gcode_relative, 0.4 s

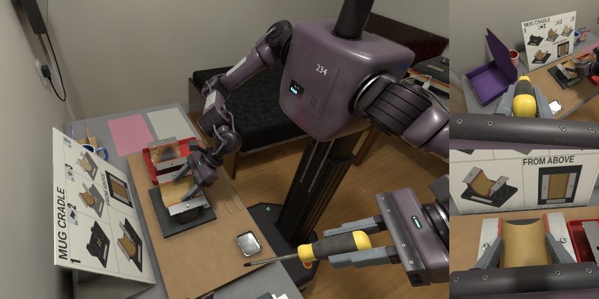R 522 -6 111, 70 -4 -71, -1 -100 4, 72. L 414 406 388, 67 -42 -62, -53 -85 0, 29. Base. Camera 666 485 735, -37 -64 -67, -90 44 8

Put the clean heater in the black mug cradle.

T1 G91 G1 X0.9 Y0.3 Z-3.6 A0.0 B0.0 C0.0 S79.8
T2 G91 G1 X0.0 Y0.0 Z0.0 A0.0 B0.0 C0.0 S0.0
